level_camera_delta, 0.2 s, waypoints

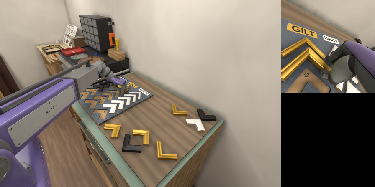R -131 545 824, 8 100 -2, 99 -8 8, 12, tips 17 36 122, 21 65 123, 4 62 124, -8 32 78, -19 33 70. Base. Camera 590, 0 57 82, 100 -1 0

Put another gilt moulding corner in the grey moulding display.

R501505500500500500488t500519492i500491498m500491497r500500500l500500500 B500500500
